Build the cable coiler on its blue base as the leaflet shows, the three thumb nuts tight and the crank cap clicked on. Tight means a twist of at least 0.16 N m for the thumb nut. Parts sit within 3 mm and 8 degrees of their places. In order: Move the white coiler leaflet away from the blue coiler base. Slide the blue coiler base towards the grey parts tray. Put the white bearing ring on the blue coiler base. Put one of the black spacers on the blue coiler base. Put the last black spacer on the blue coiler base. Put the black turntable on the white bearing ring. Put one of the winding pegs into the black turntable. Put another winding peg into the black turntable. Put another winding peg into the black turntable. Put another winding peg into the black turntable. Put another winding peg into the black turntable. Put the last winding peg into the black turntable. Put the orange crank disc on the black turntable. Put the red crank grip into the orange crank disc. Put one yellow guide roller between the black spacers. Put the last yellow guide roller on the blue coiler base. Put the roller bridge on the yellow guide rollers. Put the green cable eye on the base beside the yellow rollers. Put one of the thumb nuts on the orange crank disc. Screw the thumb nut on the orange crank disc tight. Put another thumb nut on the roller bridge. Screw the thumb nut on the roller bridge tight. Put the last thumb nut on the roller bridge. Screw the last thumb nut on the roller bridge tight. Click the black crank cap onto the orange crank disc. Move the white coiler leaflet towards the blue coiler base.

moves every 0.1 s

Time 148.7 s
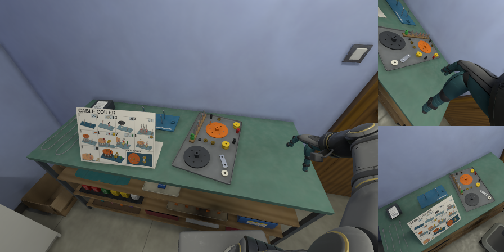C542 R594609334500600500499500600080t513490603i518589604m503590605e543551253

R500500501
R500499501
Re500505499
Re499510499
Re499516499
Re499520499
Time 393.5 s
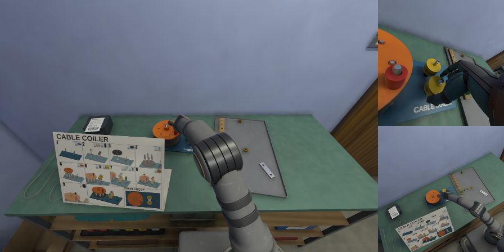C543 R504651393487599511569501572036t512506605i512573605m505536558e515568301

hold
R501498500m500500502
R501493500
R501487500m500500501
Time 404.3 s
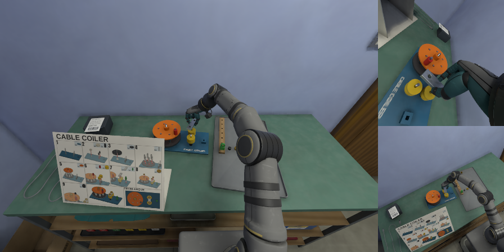C543 R504632399501600500407501538010t514524604i513556606m505538552e544579316

R497523501500477501500
R498522501500480500500
R499517500500484500500
R500512500500489500500
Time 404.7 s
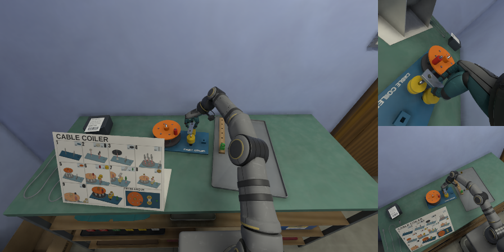C543 R503639400500600500401500515010t514524604i513556606m505538552e542590321

hold
R501503500500497500500
hold
hold
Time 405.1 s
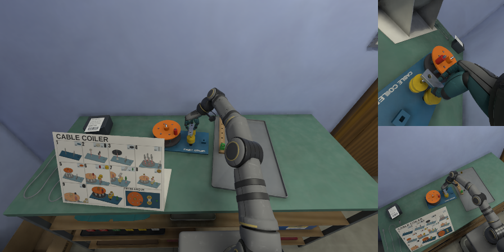C543 R503640400500600500400500510010t514524604i513556606m505538552e541594323

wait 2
R501500500
R501501500501499500500
R502501500501498500500
R502502500
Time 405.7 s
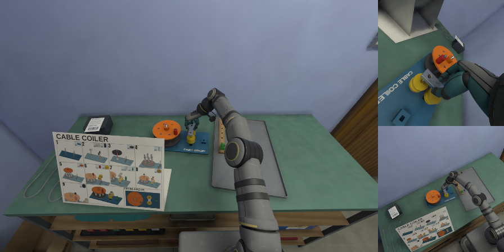C543 R504641400500600500400500509010t514524604i513556606m505538552e541594323

R501503500
R501504500
R500505500
R501505500
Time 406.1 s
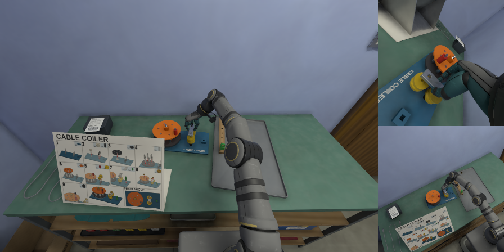C543 R504642400500600501400500508010t514524604i513556606m505538552e541595323

R501506500
R501506500
R500506499
R500506499
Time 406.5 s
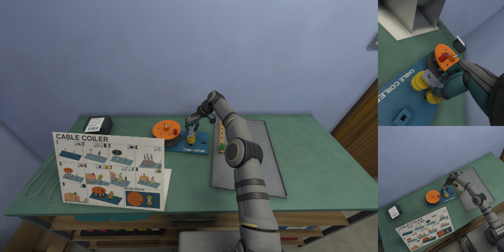C543 R504644400500600501400500508010t514524604i513556606m505538552e541595323

R500506499
R501506500
R501506500
R501506500
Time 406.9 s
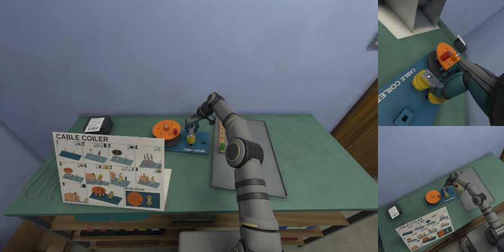C543 R504646400500600501400500508010t514524604i513556606m505538552e542595323

hold
R500503500
hold
hold
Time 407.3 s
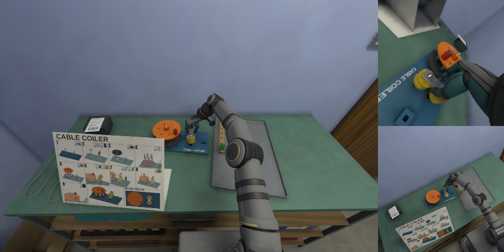C543 R504647400500600501400500508011t514524604i513556606m505538552e542596323

hold
Rt500505499i501494499
Rt500501500i500500501
Rt500499500i500501500
Rt500498500i500502500
Rt500498500i500502499
Rt500497500i500503500
Rt500494500i500506500m500499504
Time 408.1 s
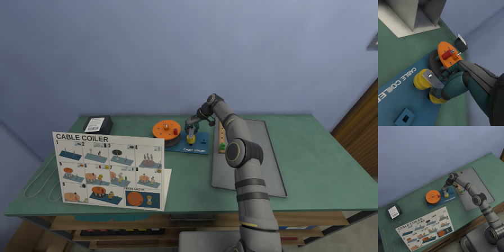C542 R504644401500600501400500507014t514521604i513559606m505538552e543592325

Ri500505500m500500505
Rt499496500i500503499m500500505
Rm500500505
Rm500500505
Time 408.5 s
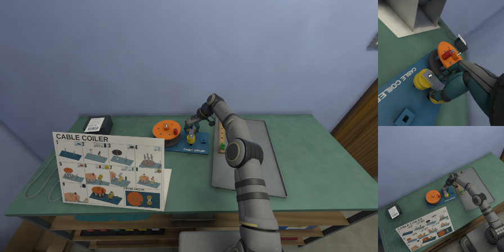C543 R504648400500600501400500508021t513516604i513563605m505537558e542596323

hold
R501499500m500500502
hold
R501496499
R501490499m500500501
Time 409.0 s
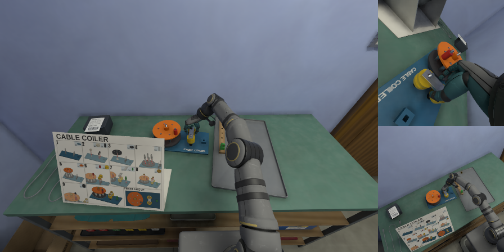C543 R504647400500600501400500508022t513516604i513564605m505537562e542596323

R501484499500502500500
R501479500499505500500
R503478499498510501500
R505481498497516501500
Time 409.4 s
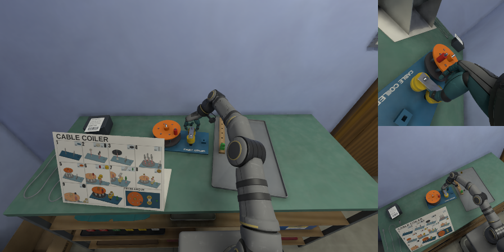C543 R504642400500600500401500512022t513516604i513564605m505537563e542593322

R510485497496521501500
R514488495495523501500
R518491494495524502500
R522493492495525502500
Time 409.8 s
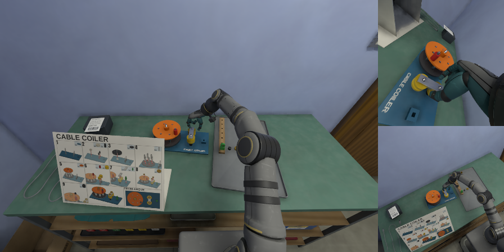C543 R507638398498600495406500535022t513516604i513564605m505537563e546583318

R526495491495525503500
R529497489495525503500
R531499488495524503500
R533500487496524503500
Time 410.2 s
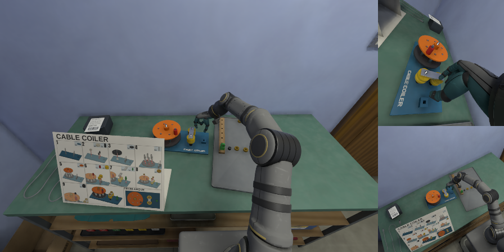C543 R517637395493599491421500561022t513516604i513564605m505537563e551574311

R534501487496524503500
R535502486496525504500
R536503486496525504500
R536504486497525504500
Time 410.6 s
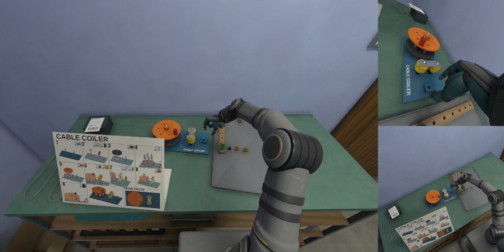C543 R527638391486599490440500580022t513516604i513564605m505537563e554567303

R536505486497524504500
R535505487497524505500
R534506487497524505500
R532507488498524505500
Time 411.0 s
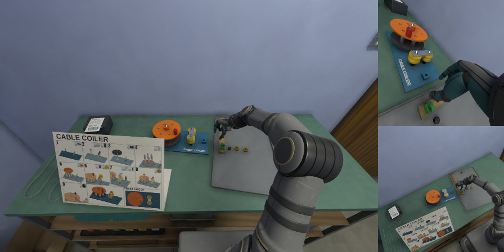C543 R537639387478597492462500593022t513516604i513564605m505537563e556562297

R529508488498525505500
R527508489499525505500
R524509490499525505500
R521510491499524505500
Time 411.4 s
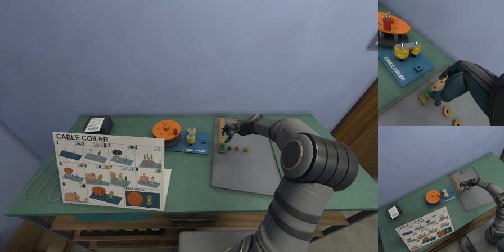C543 R544642384472596496485499599022t513516604i513564605m505537563e557559292

R516511493499523505500
R512511495500521505500
R508510497500518504500
R504507498500513502500
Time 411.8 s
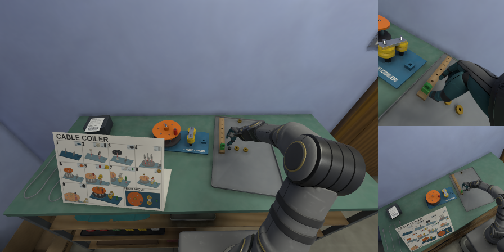C543 R549645382467594503509500600022t513516604i513564605m505537563e557558290

R502505499500508501500
hold
hold
R500500500500501500500
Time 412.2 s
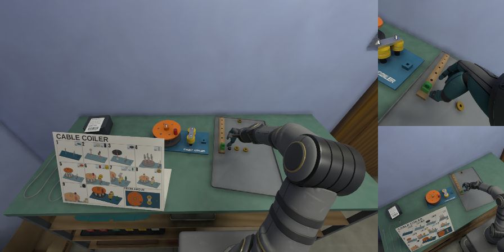C543 R549646382466594506516500599022t513516604i513564605m505537563e556558290

R500500500
hold
hold
R499501501t500504500i500496500
R496504502
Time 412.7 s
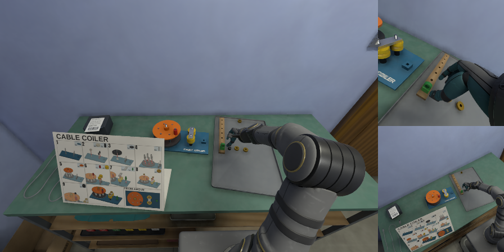C543 R549646382467594506516500599019t513517605i513562605m505537563e556558290

R492508505t500501500i500500501
R489512507t500505499i500496500m500500499
R489518507t500501500i500498500m500499500
R491523505t500503499i500496499m500500499
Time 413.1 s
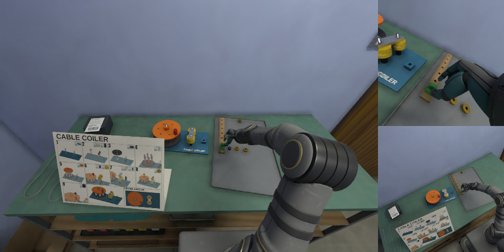C543 R546650384467594506516500599014t513521604i513559605m505536562e557559292

R495525503t500499500i500499500m500500501
R498524502500500501500i500501500
R499520501
R500514501
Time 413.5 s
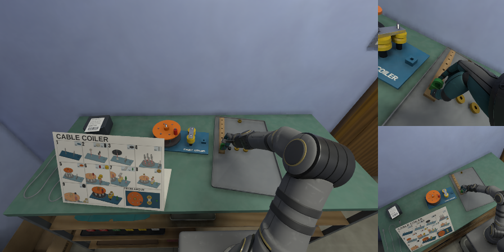C543 R545657384466594505516500599015t513520604i513559605m505536563e561563296

R500508500500500500500
R500504500i500499500
hold
hold
hold
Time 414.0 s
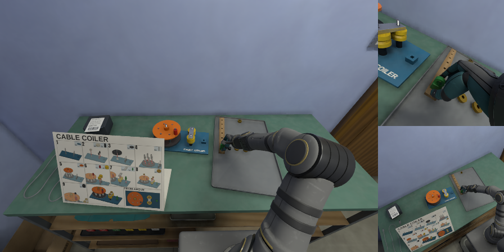C543 R545659384466594505516500599015t513520604i513559605m505537563e563565297

Rt500502500i500498500
Rt500504500i500496500
Ri500496500
Rt500503500i500496500
Rt500503500i500496500
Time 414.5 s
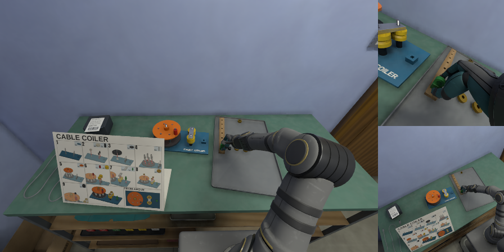C543 R545659384466594505516500599010t513524604i513555605m505537563e563565297

Ri500496500
Rt499503500i500495500
Rt500503500i501495500
Rt500503500i501495500
